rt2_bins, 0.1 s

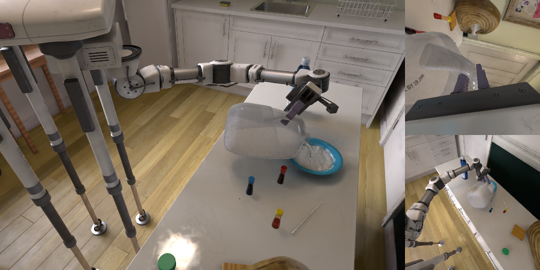R 688 -343 196, -77 -63 -9, 20 -38 90, 18. Camera 335 -873 623, 15 76 -63, 98 -21 -1

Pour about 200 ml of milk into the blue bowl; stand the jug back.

0 126 128 129 127 122 128 255
